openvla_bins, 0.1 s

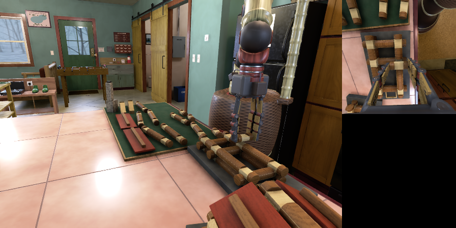R 223 60 619, -1 96 28, 94 -9 34, 54. Camera 331, 1 -95 -30

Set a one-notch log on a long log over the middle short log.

128 131 128 128 128 128 88
